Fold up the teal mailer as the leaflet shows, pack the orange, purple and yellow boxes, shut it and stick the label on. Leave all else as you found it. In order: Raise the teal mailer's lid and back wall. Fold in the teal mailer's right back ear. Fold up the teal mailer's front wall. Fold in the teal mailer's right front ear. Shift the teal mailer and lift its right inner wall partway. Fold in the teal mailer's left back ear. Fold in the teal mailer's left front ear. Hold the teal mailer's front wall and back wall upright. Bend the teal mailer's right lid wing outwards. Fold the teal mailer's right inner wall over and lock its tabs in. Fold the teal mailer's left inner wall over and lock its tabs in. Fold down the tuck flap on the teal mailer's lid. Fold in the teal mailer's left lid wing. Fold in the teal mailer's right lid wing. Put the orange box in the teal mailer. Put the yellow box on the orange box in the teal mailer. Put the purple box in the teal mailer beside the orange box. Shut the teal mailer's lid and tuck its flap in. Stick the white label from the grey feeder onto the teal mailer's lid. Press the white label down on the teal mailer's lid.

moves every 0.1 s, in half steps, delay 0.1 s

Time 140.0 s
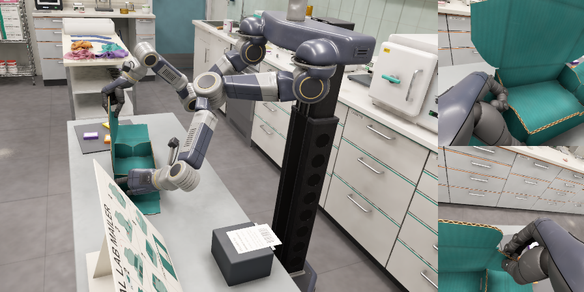C527 R417623538501597477401505516000t515538623i524549625m507550624r490540560l479539555e481623593 L450658490482565574598508517085t515512622i521458564m497366618r490462559l476426609e501589517

R496500501500484500500r500501497l500501498
R493500501499470498500
R490500501497466500500
R490500501497464500500m498483490r499501499l500501499
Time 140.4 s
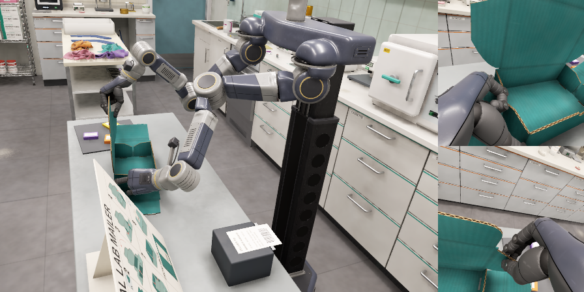C527 R416624538505597477400505501000t516538623i524549625m507550624r490541557l479540552e481623594 L450658490482565574598508517085t515512622i521458564m497366618r490462559l476426609e501589517

R489500499497464500500
R489500499498464501500
R489500499500464500500i493481490r500501499l500501499
R489500499499464498500
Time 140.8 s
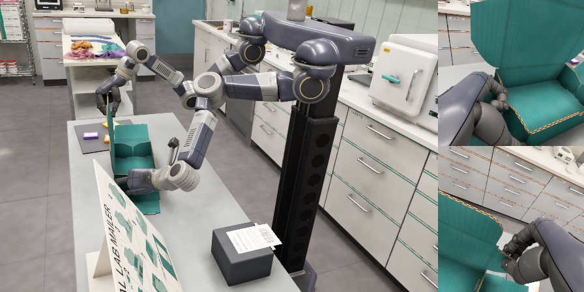C527 R414624538511597478404505474000t516537624i524549625m506549624r490542557l478541552e480622597 L450658490482565574598508517085t515512622i521458564m497366618r490462559l476426609e501589516

R489500499497464500500
R490500498497464500500e485482510
R490500498497464500500i493480489r500501500e484478509
R490500498498468501500
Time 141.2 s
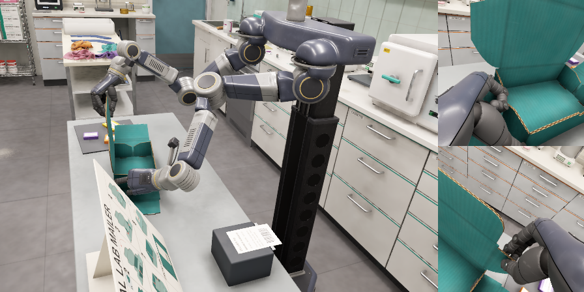C527 R412624537518596480414505448000t516537624i524549625m506549624r490542556l478542551e477618599 L450658490482565574598508517085t515512622i521458564m497366618r490462559l476426609e501589517

R494500500500480500500
R498500501500492500500
hold
hold
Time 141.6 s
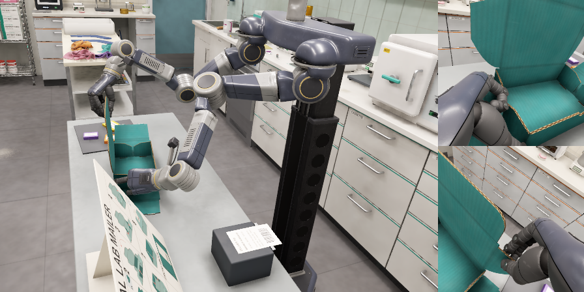C527 R411624537520596482422504438000t517537624i524550625m506548624r490543556l478542551e475616599 L450658490482565574598508517085t515512622i521458564m497366618r490462559l476426609e501589516

hold
R500500503500502500500
R502500506503510500500t503535481i493479488m499486490
R505500506503518500500
R505500506503522500500
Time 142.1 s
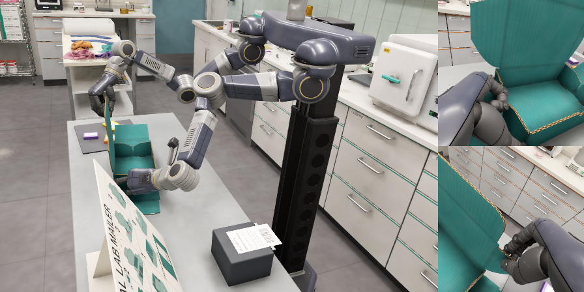C527 R412624537519596481419505442000t516537624i524549625m506548624r490543556l478542551e475616599 L450658490482565574598508516085t515512622i521458564m497366618r490462559l476426609e501589517

R505500506503522500500
R504500505500514500500
R503500503500506500500
R500500503
